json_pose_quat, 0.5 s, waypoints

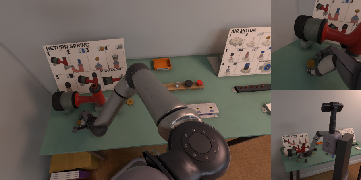R 488 42 25, 32 61 -73, 88 -48 -1, 26, tips 13 13 105, 13 66 105, 6 37 62, -8 34 55. Base. Head -37 57. Camera 107 -43 716, 44 -33 -84, -60 -80 0
{"arm": {"position": [0.488, 0.042, 0.025], "rotation": [0.193, -0.800, -0.472, -0.316], "gripper": 0.026, "thumb": [0.013, 0.013, 0.105], "index": [0.013, 0.066, 0.105], "middle": [0.006, 0.037, 0.062], "ring": [-0.008, 0.034, 0.055]}, "base": [0.000, 0.000, 0.000], "head": [-0.648, 0.990]}

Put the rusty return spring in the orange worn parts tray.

{"arm": {"position": [0.476, 0.020, 0.105], "rotation": [0.194, -0.800, -0.471, -0.317], "gripper": 0.030, "thumb": [0.013, 0.010, 0.105], "index": [0.013, 0.068, 0.105], "middle": [0.006, 0.037, 0.061], "ring": [-0.008, 0.034, 0.056]}, "head": [-0.646, 0.989]}
